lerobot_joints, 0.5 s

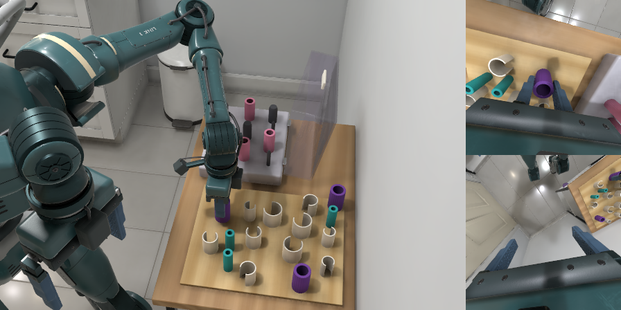R joints 141 26 -109 89 -45 98 -122, 404 -103 442, 0 0 -100, 0 100 0, 110. L joints 77 78 -99 125 75 -75 72, 331 324 61, -1 0 -100, -38 93 1, 35. Torso joints 402. Base. Camera 765 -341 1040, -36 59 -72, 86 52 0
{"right_j1.pos": 141.1, "right_j2.pos": 25.8, "right_j3.pos": -109.0, "right_j4.pos": 88.6, "right_j5.pos": -45.2, "right_j6.pos": 97.6, "right_j7.pos": -121.8, "right_grip.pos": 100, "left_j1.pos": 77.5, "left_j2.pos": 78.2, "left_j3.pos": -99.2, "left_j4.pos": 125.3, "left_j5.pos": 75.1, "left_j6.pos": -74.5, "left_j7.pos": 71.7, "left_grip.pos": 32, "t1.pos": 402.0, "forward.pos": 0.0, "left.pos": 0.0, "turn_left.pos": 0.0}

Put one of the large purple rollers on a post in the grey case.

{"right_j1.pos": 141.1, "right_j2.pos": 25.7, "right_j3.pos": -109.0, "right_j4.pos": 88.6, "right_j5.pos": -45.2, "right_j6.pos": 97.6, "right_j7.pos": -121.8, "right_grip.pos": 100, "left_j1.pos": 85.3, "left_j2.pos": 88.6, "left_j3.pos": -90.0, "left_j4.pos": 126.7, "left_j5.pos": 87.0, "left_j6.pos": -86.7, "left_j7.pos": 60.5, "left_grip.pos": 23, "t1.pos": 402.1, "forward.pos": -0.3, "left.pos": 0.1, "turn_left.pos": 0.0}
